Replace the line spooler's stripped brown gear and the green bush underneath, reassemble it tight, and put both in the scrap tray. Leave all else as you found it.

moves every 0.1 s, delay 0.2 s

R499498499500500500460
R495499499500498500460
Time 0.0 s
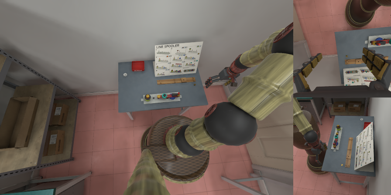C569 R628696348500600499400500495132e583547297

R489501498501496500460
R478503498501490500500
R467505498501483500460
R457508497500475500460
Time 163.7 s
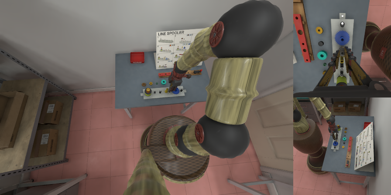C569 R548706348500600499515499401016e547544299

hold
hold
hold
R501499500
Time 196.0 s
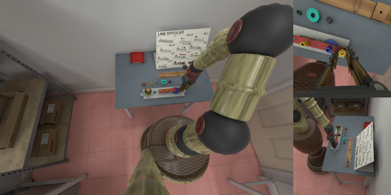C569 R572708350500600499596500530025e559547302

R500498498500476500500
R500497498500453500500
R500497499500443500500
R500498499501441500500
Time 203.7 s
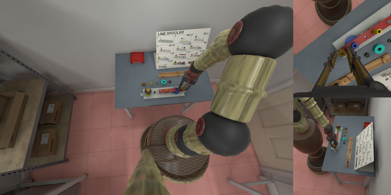C569 R572708350499600500406499535035e559547301

R500498498500441500500
R500499499500441500500
R500499499500441500500
R500499499500441500500
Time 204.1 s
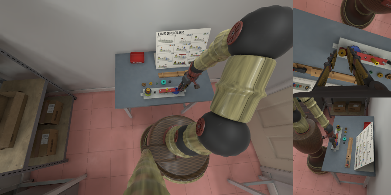C569 R572708350500600500414500450035e559547301

R500499499500441499500
R500498499501440499500
R500498499501441500500
R500498499500441500484
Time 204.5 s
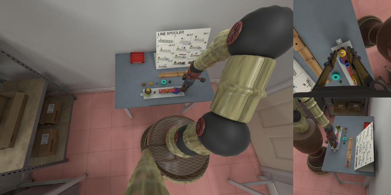C569 R572708350500600499484499401035e559547301

R500499499500441500500
R500499500500445500500
R500499499500467500500
R500498499500493500500
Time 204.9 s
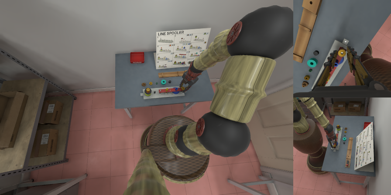C569 R572708350500600500567500426035e559547301

R500498499500524500500
R501498499500547500500
R500498499500557500500
R500498499500559500490
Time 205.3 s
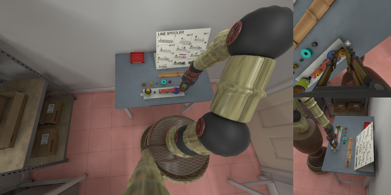C569 R572708350500600499577500436026e559547301

R500498499500559500500
R500498499500559500500
R500498499500559501500
R500498499500559501500
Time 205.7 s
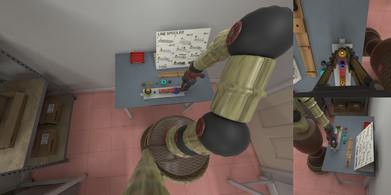C569 R572708350500600500501500400026e559547301

R500498499500559500500
R500498499500559500500
R500498499500559500500
R500498500500559500500
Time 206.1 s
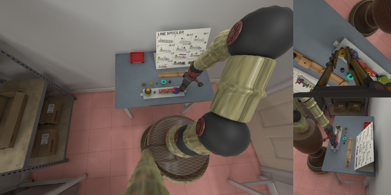C569 R572708350500600500423500436026e559547301

R500498500501559501500
R500498500501559500500
R500498500500559500500
R500498500500559501500
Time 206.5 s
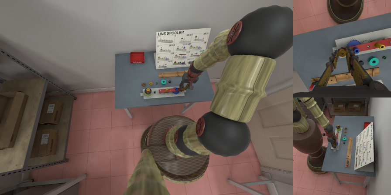C569 R572708350500600500402500518025e559547301

R500498500501559500500
R500498500501559500500
R501498500501559500500
R501498500501559500500
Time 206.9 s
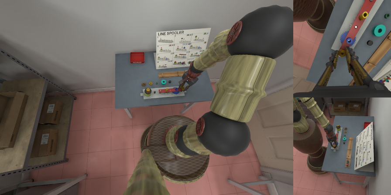C569 R572708350500600500452500588025e559547301

R501498500501559500500
R501498500501560500500
R501498500501560500500
R501498499501559500510
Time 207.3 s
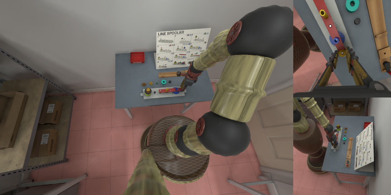C569 R572708350500600500537500593025e559547301

R501498499500559500509
R501498499500555500500
R501498499501534500500
R500499498501512500500
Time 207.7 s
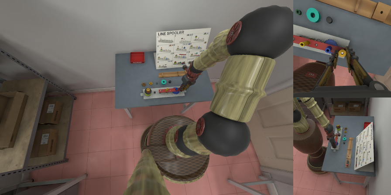C569 R572708350500600499595500530026e559547301

R500499499500502500500
hold
hold
hold
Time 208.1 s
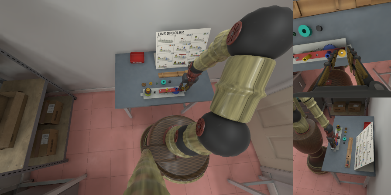C569 R572708350500600500600500499035e559547301

R500499498500475500500
R500499498500451500500
R500498499500442500500e501499505
R500498499500441500500
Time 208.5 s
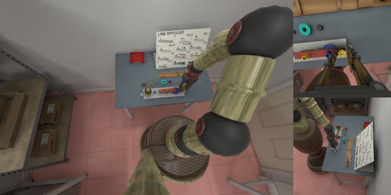C569 R572708350500600500599500514035e559547301

R500499500501440500500
R500500499500441500500
R500498499500441499500
R500498499500441500500
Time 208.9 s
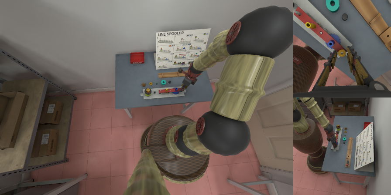C569 R572710350500600500553500585035e559548302

R500498499500441500500
R500498499500441500500
R500499499500441500500
R500499499500441500500
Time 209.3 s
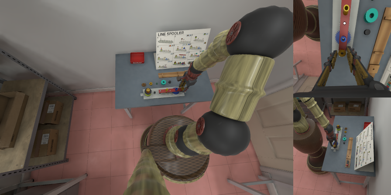C569 R572709350500600500468500595035e559548302

R501499499500441500500
R501498499500441500500
R500498499501441500500
R500499499501441500500
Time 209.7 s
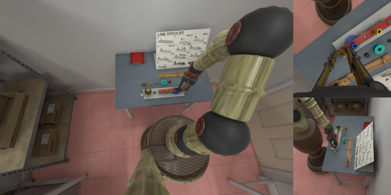C569 R572709350500600500406500535035e559548302

R500499499500441499500
R500498500500441499500
R500498500500441500500
R500499499500441500500
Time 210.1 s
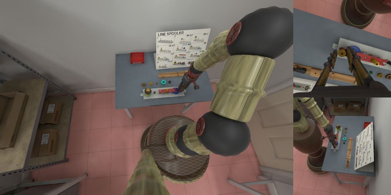C569 R572709350500600500414500449035e559548302

R500499499500441500500
R500498499500441500500
R500498499500441500500
R500499498501441500484
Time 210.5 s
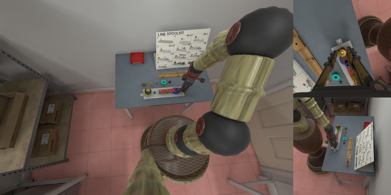C569 R572709350500600499485499401035e559548302

R500499498501441500500
R500498499500445499500
R500498500500466499500
R500499499500493500500
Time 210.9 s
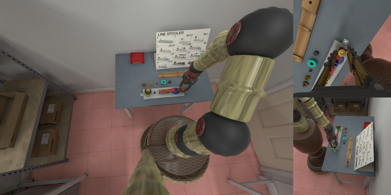C569 R572709350500600500567500425035e559548302

R500499499500524501500
R500499499500547501500
R500499499500557500500
R500499499500559500500
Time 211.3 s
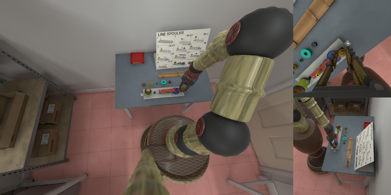C569 R572709350500600499577500436026e559548302

R500499499500560500490
R500499499500559500500
R500499499500559500500
R500499499500559500500
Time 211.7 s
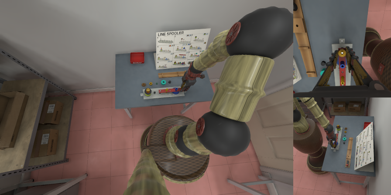C569 R572709350500600499501499400026e559548302

R500499499500559501500
R500499499500559501500
R500499499500559500500
R500499500500559500500
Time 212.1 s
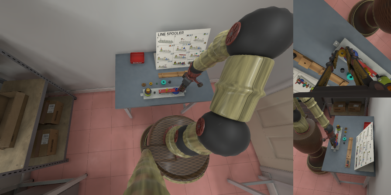C569 R572709350500600500423500436025e559548302

R500499500501559500500
R500499500501559500500
R500499500501559501500
R500499500501559501500
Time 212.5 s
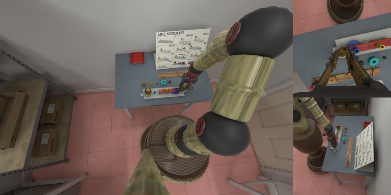C569 R572709350500600500402500519025e559548302

R500499500501559501500
R501499500501559500500
R501499500501559500500
R501499500501559500500
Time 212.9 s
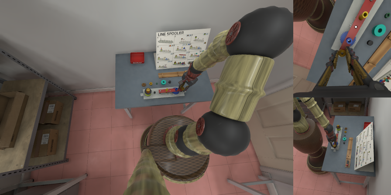C569 R572709350500600500452500588025e559548302

R501499499501559500500
R501499499501559500500
R501499499501559500500
R501499499501559500510
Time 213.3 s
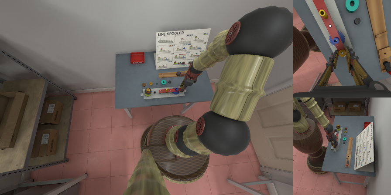C569 R572709350500600500537500593025e559548302

R501499499500559500509
R501499499500555500500
R501499499500535500500
hold
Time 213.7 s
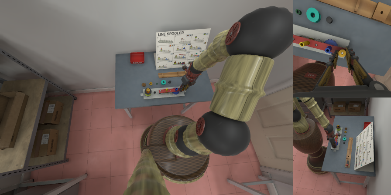C569 R572710350500600500595500530025e559548302

hold
hold
hold
hold
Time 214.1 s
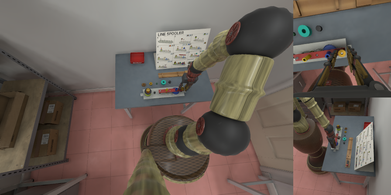C569 R572710350500600499600500500035e559548302

R499498499500477500500
R499498499501454500500
R500499499501446500500
R500499499500445499500
R500498499500445499500
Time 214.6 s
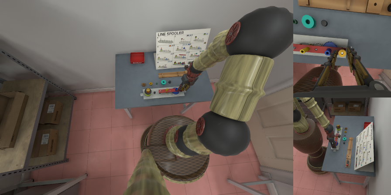C569 R572710350500600500595500533035e559548302

R500498499500445500500
R500499499500444500500
R500499499500444500500
R500498499500445500500
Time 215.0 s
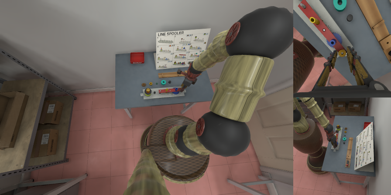C569 R572710350501600500540500591035e559548302

R500498499500445500500
R500499499500445500500
R501499499500445500500
R501499499500445500500
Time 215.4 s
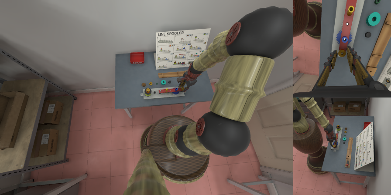C569 R572710350500600500459500591035e559548302

R500498499500444500500
R500498499500444499500
R500498500501445499500
R500499499500445500500
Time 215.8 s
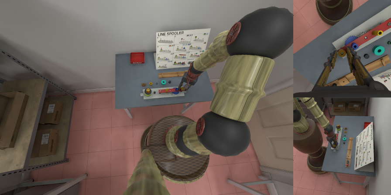C569 R572710350499600500405499532035e559548302

R500499499500445500500
R500499499500445500500
R500499499500445500500
R500499499500445500500
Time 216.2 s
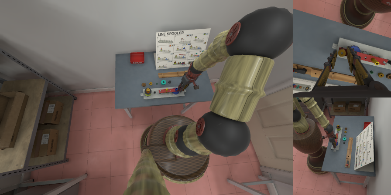C569 R572710350500600500413500451035e559548302

R500498499500444500500
R500498499501444500500
R500499499501445500484
R500499498500445499500
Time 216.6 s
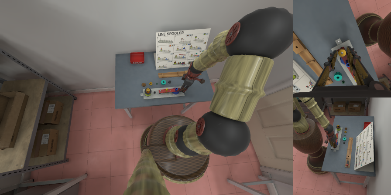C569 R572710350499600499477499403035e559549302

R500498499500449499500
R500498499500469500500
R500499499500494500500
R500499499500522500500
